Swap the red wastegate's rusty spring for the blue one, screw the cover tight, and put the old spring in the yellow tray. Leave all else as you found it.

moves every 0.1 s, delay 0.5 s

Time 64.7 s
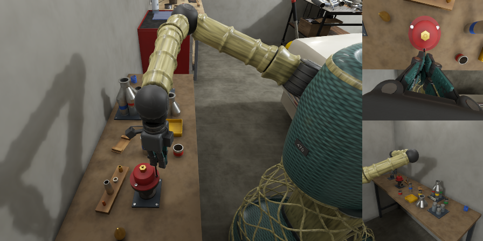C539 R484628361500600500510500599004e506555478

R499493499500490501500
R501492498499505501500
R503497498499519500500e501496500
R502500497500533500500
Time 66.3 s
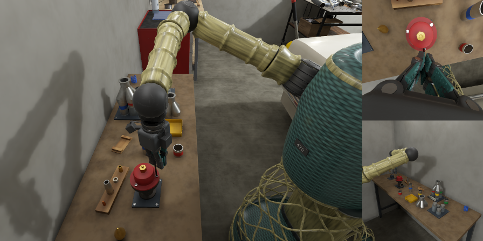C539 R482626359500600500570500572004e507547474

R495499502500554501500e506484496
R496500503500553500500e507484496
R495500504500554500500e508483496
R496499505500554500500e508483497
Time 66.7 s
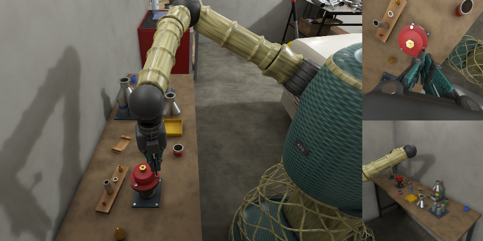C539 R480626358500600500600500499004e509541470

R498499506500554501500e509482497
R499500507500553500500e510481496
R500500506500554500500e511480495
R502499506500554500500e512479494
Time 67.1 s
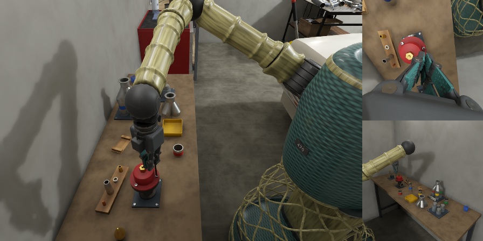C539 R477626359500600500568500427004e511534468

R503500506500553500500e513478493
R504499505500553501500e514476491
R505499504501552501500e514476488
R505499503500547500500e514478488
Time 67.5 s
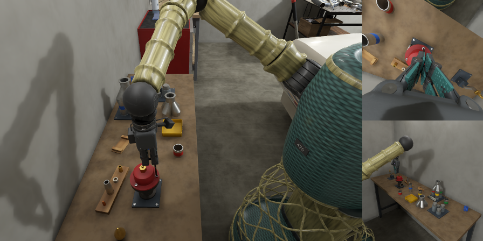C539 R476626362500600500494500400004e516526467

R505500502500539500500e512481489
R503500502500526500500e508487491
R502500500500515500500
R501500500
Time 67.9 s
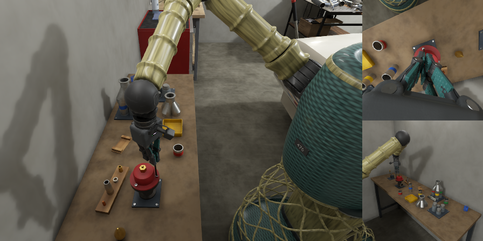C539 R478626364500600500424500435004e522516463

R500499500500502500500
R500499500
hold
hold
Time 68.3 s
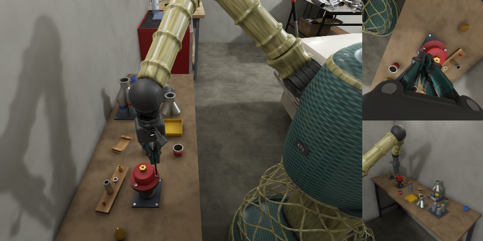C539 R479626365500600500402500480004e526510459

R501501499
R501502500
R500504500
R500505499
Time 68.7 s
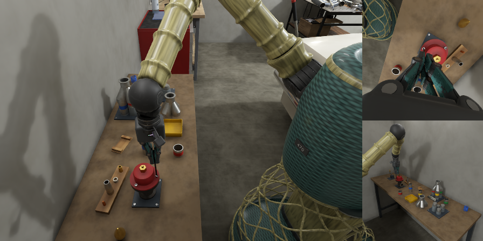C539 R479626365500600500401500484004e526509459

R500504499
hold
hold
R499501499500486500500e494511508
R497501499500471499500
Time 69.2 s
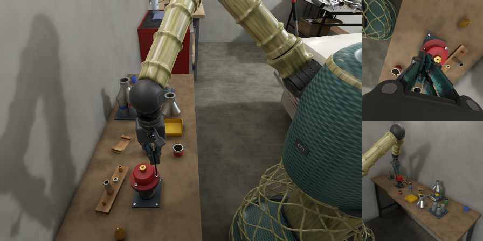C539 R479627365500600500401500484004e526509458

R495501498499459499500e486523515
R495501496500450499500e484525515
R496500494500446500500e484526512
R496500493500444500500e485526511
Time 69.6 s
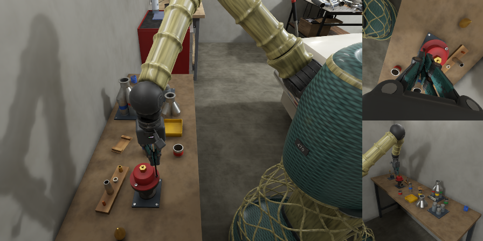C539 R479627365500600500402500481004e524511459

R497500493499444499500e486525510
R498500493499445499500e488523509
R500500493499445500500e490521507
R502500493499445500500e491520506
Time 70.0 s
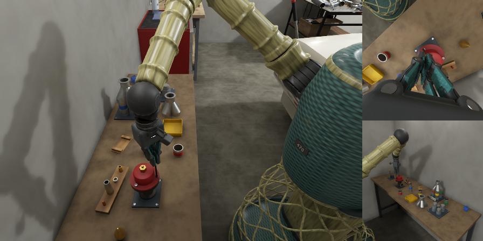C539 R477627364500600501433501426004e518521464

R503500493499445500500e491519506
R504500494499445500500e492518505
R505500495499445500500e493517506
R506500496499445500500e493518506
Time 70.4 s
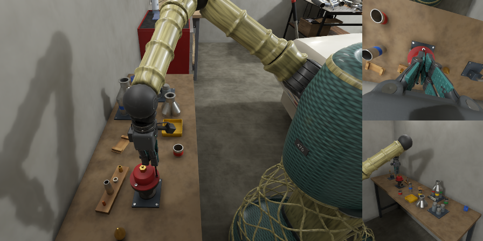C539 R476627361501600501511501401004e513531467

R506500497499445500500e494517508
R506500498499446500500e495516508
R506500499499447500500e496515508
R506500501499448499500e497515509
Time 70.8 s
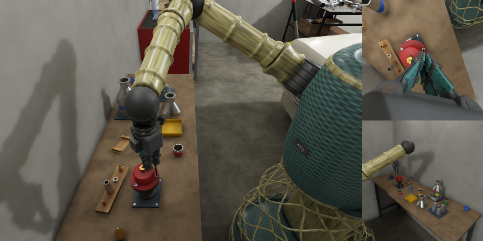C539 R478627359500600501581500441004e509538469

R506500502499448499500e498514510
R505500503498448500500e499513511
R504500504499448500500e498515511
R503500504499448499500e498515510
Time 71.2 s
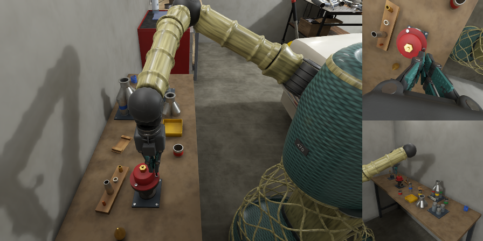C539 R481627358500600501598500519004e507545471

R501500505499449499500e499514509
R501500505499449500500e499514509
R500500505499449500500e499513509
R498500505499452500500e500510508
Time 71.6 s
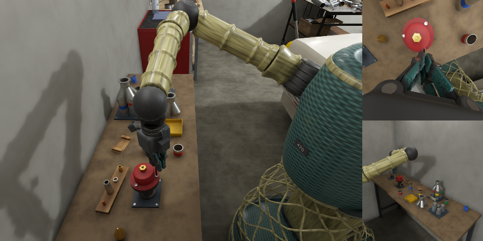C539 R483627359500600500556500583004e506551475

R498500503499460500500e500509506
R498499502500471501500
R499495500499485501500
R500492498499499501500
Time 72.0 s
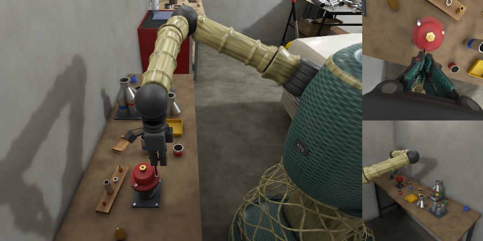C539 R484627362500600500482500598004e506556479

R502494497499513501500e501496500
R503498497500526500500e500496498
R502500496500539500500
R501500494500548500500e501488493
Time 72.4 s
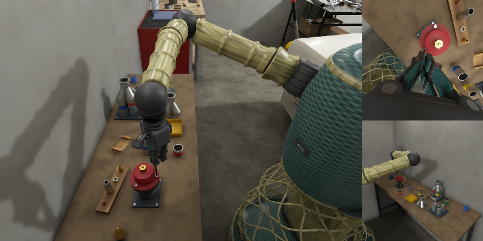C539 R483627364501600501435500576004e506558480

R501500493500551500500e501489492
R500500493500551500500e501488491
R499500494500552500500e501487491
R498499494500551501500e501487491
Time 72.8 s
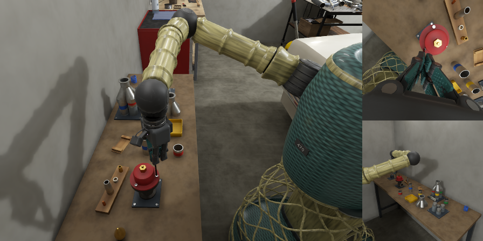C539 R483625363500600500457500590004e506556480

R496499495500552501500e502487491
R495500495500553500500e503486491
R495500497500554500500e504484492
R494499498500554500500e504485493
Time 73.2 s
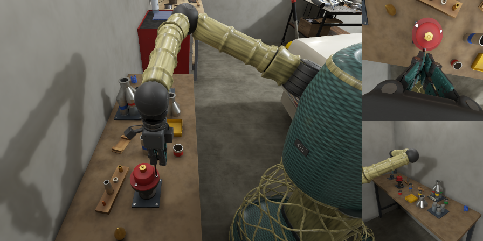C539 R483625360500600500531500595004e506550476

R494499499500555501500e504486494
R494500500500554501500e505486494
R494500502500554500500e506484495
R495500503500554500500e507484496
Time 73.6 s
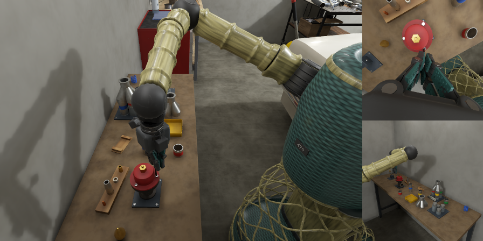C539 R481625358500600500590500544004e508544472

R495500504500553501500e507484496
R496500505500554501500e508483497
R497499506500554500500e509481497
R499499506500553500500e510481496
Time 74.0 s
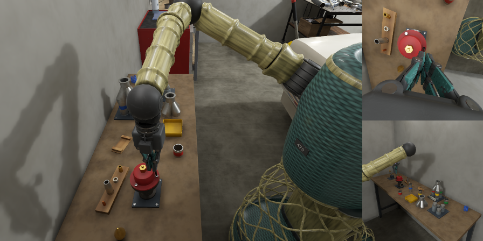C539 R478626358500600501594500465004e510538469

R500499505500548500500e510482496
R501500505500541500500e509485496
R501500504500529500500e507489498
R501499502500517500500e504493498
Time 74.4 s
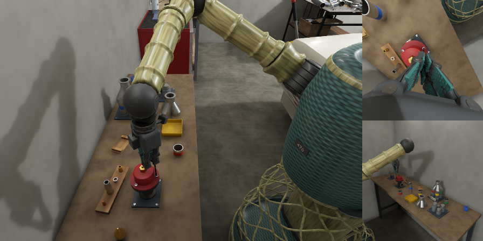C539 R476626360500600500539500408004e513530468

R501499500500508500500
R500500500
hold
hold
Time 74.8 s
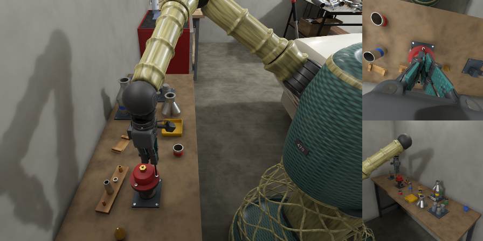C539 R476626362501600500473500404004e517524466

hold
hold
R501501500
R502502501500501500500
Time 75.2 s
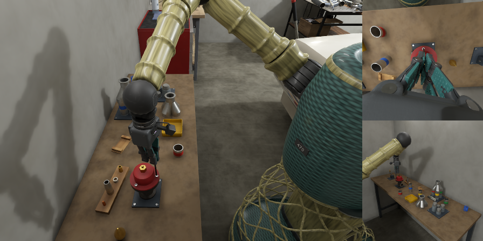C539 R476625363501600500463500407004e517523466

R501504501
R500505500500500500500
R500504499
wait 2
R500500498500487500500e496508503
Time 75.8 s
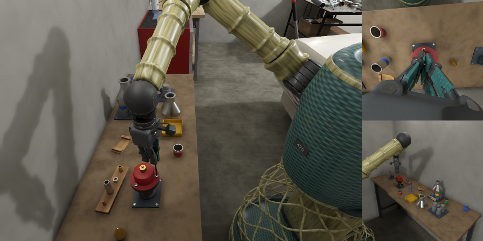C539 R477626363501600500462500407004e517523466

R500500496500472500500
R500501495500459500500e491517505
R501500494500450500500e489520506
R502500493500446500500e489521506
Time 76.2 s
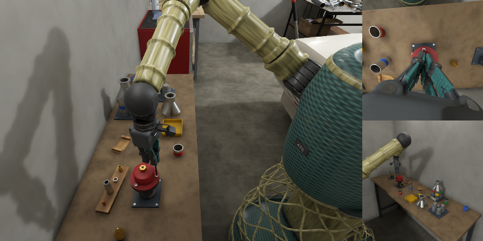C539 R477627363501600500462500407004e517523466

R503500493500446499500e490520505
R504500494500446499500e492518505
R505500495499445499500e493518506
R506500496499445499500e493518506
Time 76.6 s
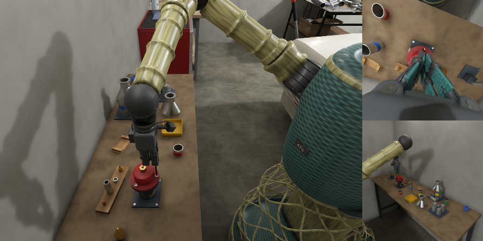C539 R477627361500600501519501402004e514530467

R507500498499446500500e494517508
R507500499499445500500e495516508
R507500500499446499500e496516508
R506500501500447499500e496516509
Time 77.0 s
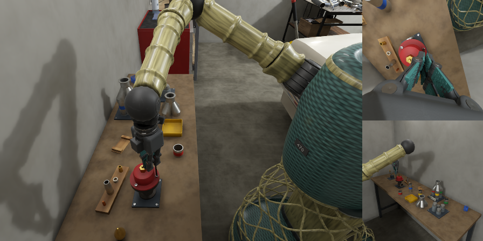C539 R478627359500600501585500447004e510538469

R506500502499447499500e497516509
R505500503499447499500e498514510
R505500504499447499500e498515510
R504500505500447499500e498515510
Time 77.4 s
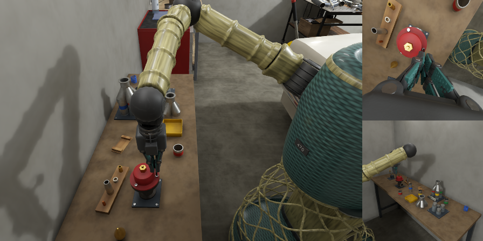C539 R481627358500600501597500526004e508544472

R502500505500448499500e498515510
R501499505500448499500e498514509
R500499505500449499500e499513509
R499500505500450499500e499513508
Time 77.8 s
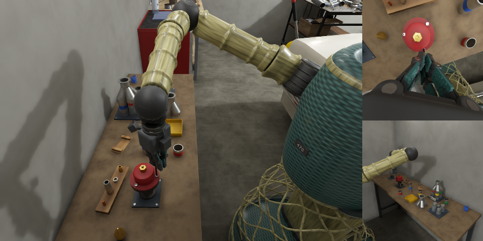C539 R483627360499600500549500587004e507550476

R498500505500455500500e499511506
R498500503500464500500e500507506
R499497502500478500500
R500493501500491500500
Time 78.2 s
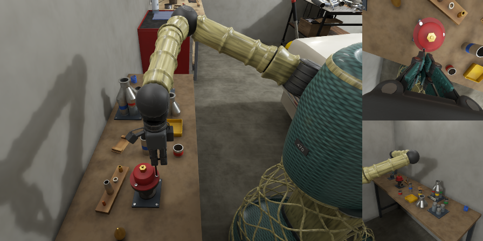C539 R483627363500600500474500597004e506556479

R501493500499505500500
R502496501499519500500e502496502
R503499502500533500500e502495501
R502499502500543500500
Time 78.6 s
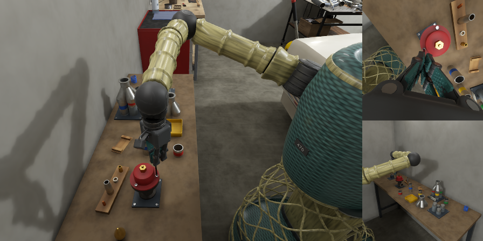C539 R483627364500600500430500571004e506559481

R502499502500549500500e504489500
R500498502500552500500
R498499502500552500500e504488498
R496499502500553500500e503490498
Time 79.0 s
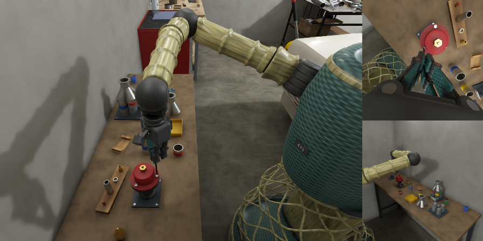C539 R483625365500600499449501586004e507557482

R494499502501553501500e503489497
R491499503501554501500e503488496
R490499503500554500500e504488497
R488500503500556500500e504487497
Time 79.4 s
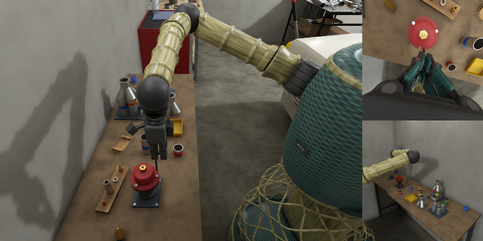C539 R483625366500600500523500597004e509552482

R487500504500556501500e504487496
R486500504500556501500e504488497
R486500505500555500500e504489497
R484500506500556500500e504488497
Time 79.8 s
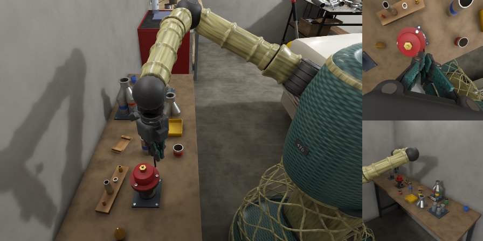C539 R480625367500600501586500551004e510547481

R485500507500556501500e505487497
R486500507500556501500e505487497
R488500506500555501500e505487496
R489501506500555500500e505487495
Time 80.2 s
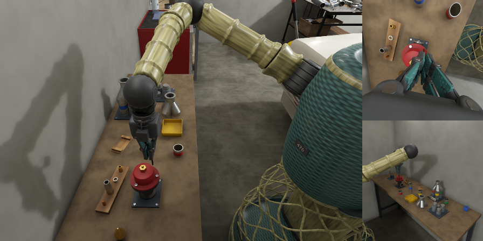C539 R474625369500600501595500470004e512542479

R489501506500555500500e506485494
R491501505500556500500e506484493
R493500503500556501500e507483491
R495501502501554501500e507483490
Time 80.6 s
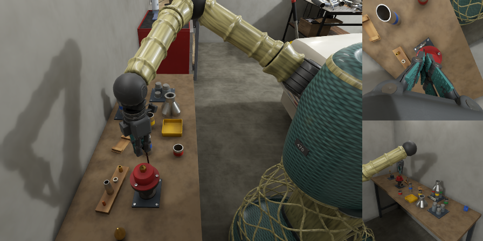C539 R467625372501600500540500409004e514536478

R497501501500548500500e506484490
R498500500500539500500
R499500500500527500500e504490493
R500500500500516501500
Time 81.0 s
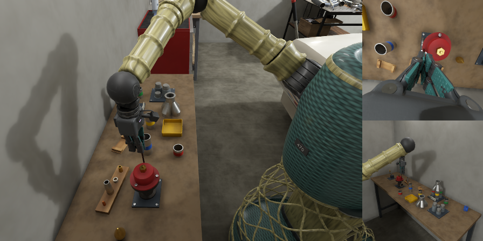C539 R463626375501600500459500409004e516530475

hold
hold
R500500499500500499500
hold
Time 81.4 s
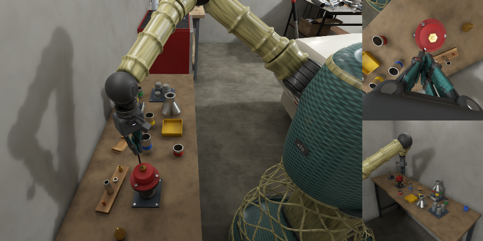C539 R462626375501600499415500447004e519523471

R500500500500500500500
hold
hold
R501501498
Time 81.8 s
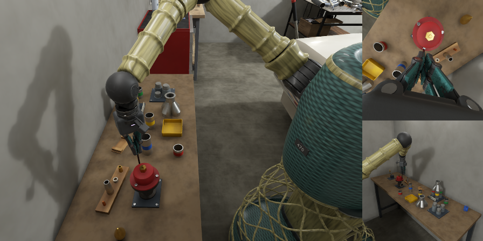C539 R462626375501600499412500452004e519523470

R501502498
R501504499
R500505500
hold
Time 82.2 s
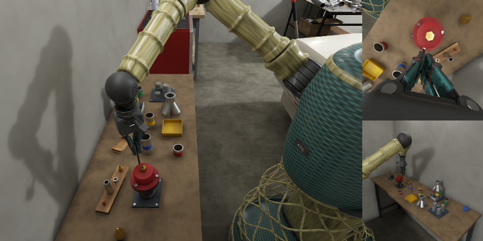C539 R462626375501600499412500452004e519523470

hold
R500497499
R500491499e502497501
R500484500e504496502
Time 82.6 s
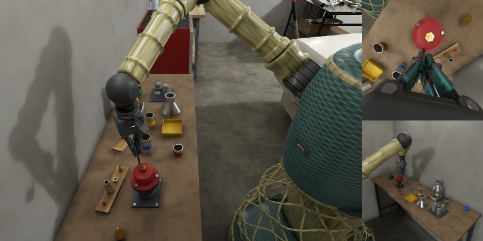C539 R462627375501600499412500452004e519523470

R501482500e505494502
R501486500e504496501
R500493499e502498500
R500498500
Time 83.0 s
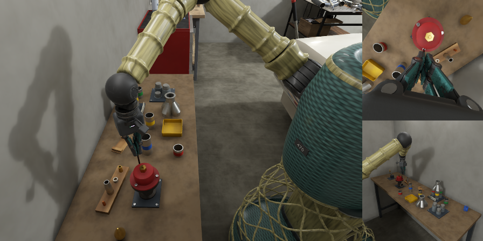C539 R462626375501600499412500452004e519522470

R500499500
hold
hold
R500512499501501500500
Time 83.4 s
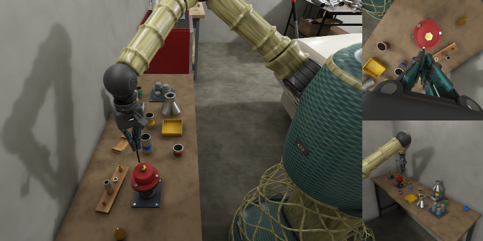C539 R462620375501600499412500452004e521521471

R500522500e493507497
R500517500500501501500
R500505500
hold
hold
